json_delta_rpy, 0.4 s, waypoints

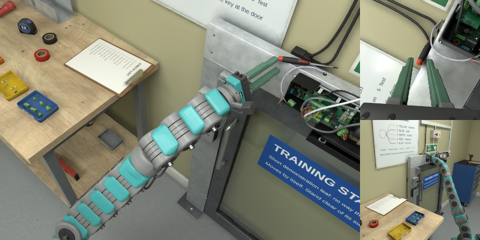R 362 -644 1271, 47 -85 22, -18 -34 -92, 25. Camera -245 -322 1838, 61 -8 -79, -9 -100 4

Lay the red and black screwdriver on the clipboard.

{"arm": {"position": {"x": 2.1, "y": -1.8, "z": 0.6}, "rotation": {"roll": 8.6, "pitch": -17.1, "yaw": 6.8}}}
